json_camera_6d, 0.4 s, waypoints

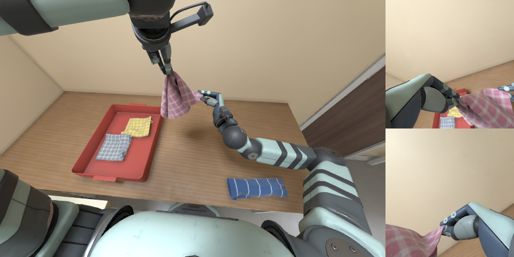R 27 -126 472, -85 -44 30, 53 -70 48, 0, tips 14 33 105, 21 40 105, 5 37 105, -8 36 46. L -69 -162 356, 13 51 85, 47 73 -51, 0, tips 11 -33 105, 21 -39 105, 4 -42 105, -8 -36 47. Base. Head 5 55. Camera 638, 0 -57 -82
{"right": {"position": [0.027, -0.126, 0.472], "rotation": [0.002, -0.562, -0.827, 0.530, -0.701, 0.477], "gripper": 0.000, "thumb": [0.014, 0.033, 0.105], "index": [0.021, 0.040, 0.105], "middle": [0.005, 0.037, 0.105], "ring": [-0.008, 0.036, 0.046]}, "left": {"position": [-0.069, -0.162, 0.356], "rotation": [0.874, -0.464, 0.141, 0.467, 0.726, -0.506], "gripper": 0.000, "thumb": [0.011, -0.033, 0.105], "index": [0.021, -0.039, 0.105], "middle": [0.004, -0.042, 0.105], "ring": [-0.008, -0.036, 0.047]}, "base": [0.000, 0.000, 0.000], "head": [0.088, 0.961]}

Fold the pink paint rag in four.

{"right": {"position": [0.032, -0.128, 0.463], "rotation": [-0.117, -0.613, -0.782, 0.510, -0.712, 0.482], "gripper": 0.000, "thumb": [0.015, 0.056, 0.095], "index": [0.016, 0.029, 0.100], "middle": [0.004, 0.028, 0.100], "ring": [-0.008, 0.036, 0.047]}, "left": {"position": [-0.074, -0.163, 0.358], "rotation": [0.904, -0.420, 0.084, 0.398, 0.750, -0.528], "gripper": 0.000, "thumb": [0.015, -0.055, 0.095], "index": [0.017, -0.030, 0.100], "middle": [0.005, -0.036, 0.101], "ring": [-0.008, -0.035, 0.048]}, "base": [0.000, 0.000, 0.000], "head": [0.087, 0.961]}
